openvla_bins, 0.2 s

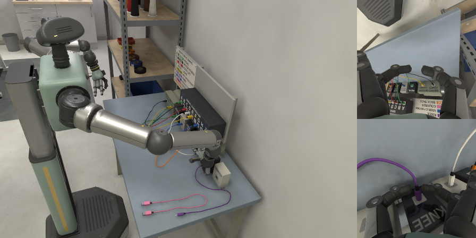R 132 258 1345, -13 49 86, -26 -85 45, 17, tips 0 -18 129, 23 102 130, 0 17 130, -23 99 133. L -509 -202 1690, 29 85 44, 14 -50 86, 18, tips 0 19 129, 23 -101 131, 0 -17 130, -23 -96 135. Base. Camera 1020, 8 -81 -59

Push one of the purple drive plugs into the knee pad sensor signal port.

128 128 127 128 128 128 33 128 128 128 128 128 128 128 128 128 128 131 125 128 128 128 128 128 128 37 128 128 128 128 128 128 128 128 128 128 128 128 128 128 128
